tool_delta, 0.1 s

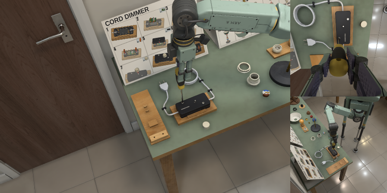R 17 728 617, -7 100 -1, 30 1 -95, 31. Base. Camera 966, -12 80 58, 99 15 0

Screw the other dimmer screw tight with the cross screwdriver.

R500500495500500497469
